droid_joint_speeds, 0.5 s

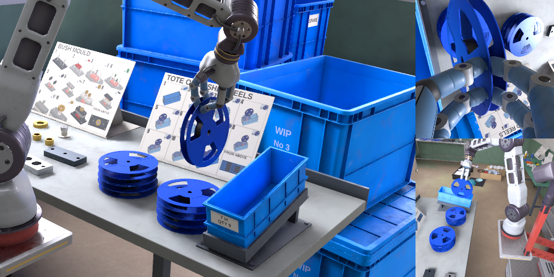R joints 45 14 97 26 80 -145, 694 -257 368, 19 42 -89, -9 91 41, 0, tips 18 -6 146, 18 8 146, -18 8 146, -18 -6 145. Torso joints 390. Base. Camera -472 -1072 802, 77 53 -35, 59 -81 8

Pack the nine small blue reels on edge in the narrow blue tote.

[0.00, 0.00, 0.00, 0.00, 0.00, 0.00, 1.00, 0.000, 0.000, 0.000, 0.000, 0.000, 0.000, 0.000, 0.000, 0.000, 0.000, 0.000, 0.000, 0.000, 0.000, -0.196, -0.002]
